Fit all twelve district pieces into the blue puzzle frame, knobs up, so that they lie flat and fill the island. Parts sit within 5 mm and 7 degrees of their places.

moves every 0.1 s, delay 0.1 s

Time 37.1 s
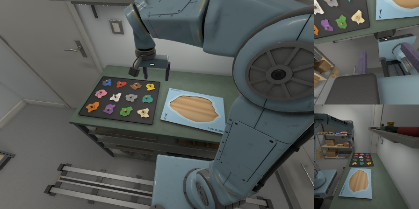C552 R488579350500600501599500487072e537519285

hold
B500503500
B500510500
B500521500
B501532500
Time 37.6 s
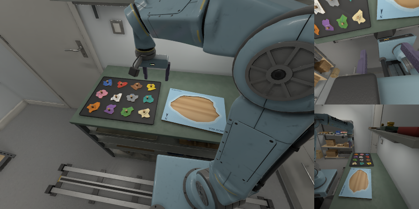C552 R488579350500600501599500487072e536519285

B501541501
B501548501
B501555501
B501560500
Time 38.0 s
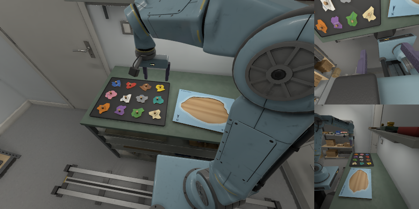C552 R488579350500600501599500487072e540519285

B502563500
B501564501
B501563501
B502562501
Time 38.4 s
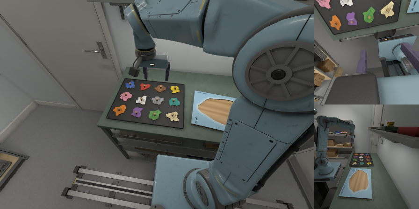C552 R488579350500600501599500487072e540519285

B501558500
B501553500
B501546501
B501538501
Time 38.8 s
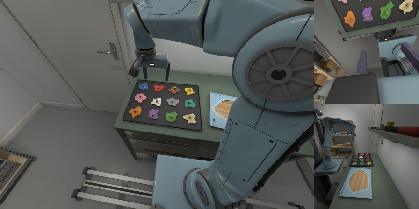C552 R488579350500600501599500487072e540519285

B501528500
B500518500
B500509500
hold
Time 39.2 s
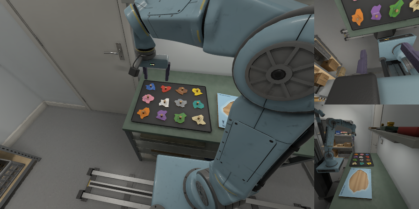C552 R488579350500600501599500487072e538519285

hold
hold
hold
hold
hold
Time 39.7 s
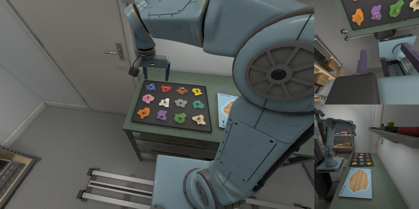C552 R488579350500600501599500487072e537519285

R508507499500497500460
R518514499500494500460
R526520499500492500460
R531526499500490500463
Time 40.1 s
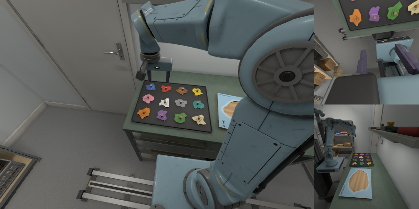C552 R493583350500600501600500493053e538518284

R535531498500489500500
R536534497500489500500
R535536498500489500500
R534537498500489500500
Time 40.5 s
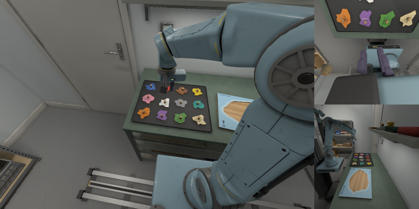C552 R509597349500600501600500510023e542517281

R531538498500490500500
R530540498500491500500
R527542498501492499500
R524544498501493499500
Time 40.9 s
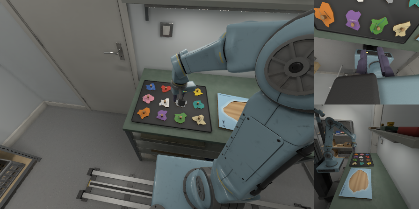C552 R522615348500600500597500525023e544518284

R520544499500494500500
R516544499500495500500
R511540499500496500500
R507534499
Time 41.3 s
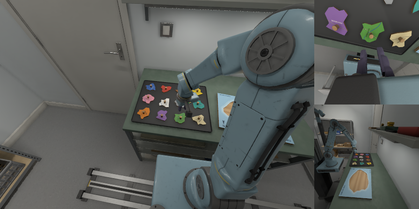C552 R530635348500600500594500534023e546521295

R504527500
R501521500
R500511500
hold
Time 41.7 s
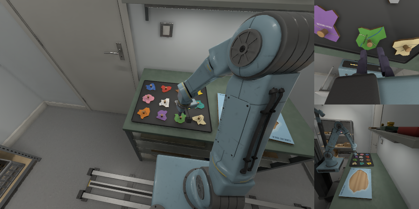C552 R532645348500600500594500534023e546526305

hold
R500500500500499500500
hold
hold
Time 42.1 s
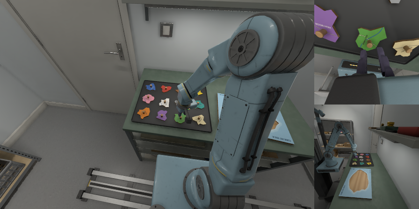C552 R532646348500600500594500535023e545526306

R500507500501500499500
R500515501
R499518501
R500516500
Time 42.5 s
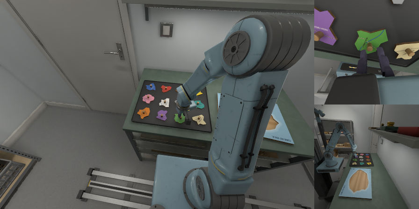C552 R532650348500600501594499535023e544527309

R501512500
R502508501
R501504500
hold
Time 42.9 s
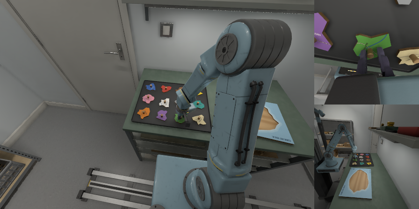C552 R532655348500600501594499535023e543530314

R500500500
R501500500500500500477
hold
R500500500
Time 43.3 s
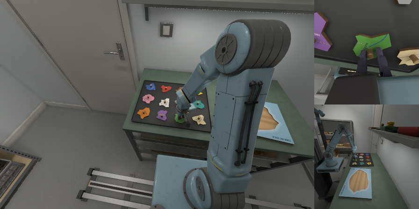C552 R532655348500600501594499535016e543531314

hold
hold
hold
R500490500
R503480500500501500500
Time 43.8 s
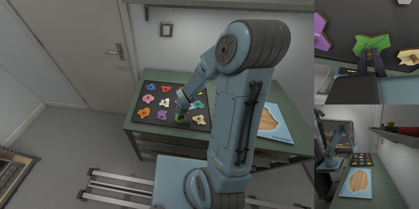C552 R532655348500600501594499535013e543531314

R512472500500504500500
R523470501500508500500
R536475500500513500500
R545482500500516500500
